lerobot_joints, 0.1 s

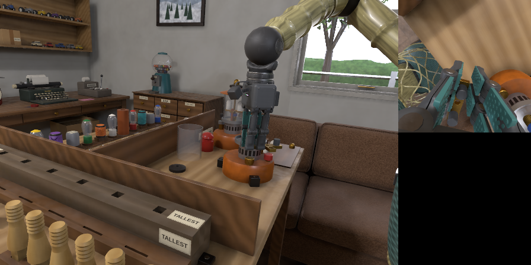R joints 132 14 69 119 -56 -65 35, 494 132 165, 0 0 -100, 82 -58 0, 17. Torso joints 507. Camera 170 702 358, 64 -72 -27, -73 -68 5
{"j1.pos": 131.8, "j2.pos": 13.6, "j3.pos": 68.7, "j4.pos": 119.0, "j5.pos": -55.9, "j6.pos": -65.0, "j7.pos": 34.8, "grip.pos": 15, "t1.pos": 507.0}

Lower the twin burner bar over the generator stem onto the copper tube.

{"j1.pos": 137.7, "j2.pos": 16.2, "j3.pos": 65.2, "j4.pos": 117.7, "j5.pos": -49.6, "j6.pos": -66.2, "j7.pos": 52.5, "grip.pos": 0, "t1.pos": 507.1}
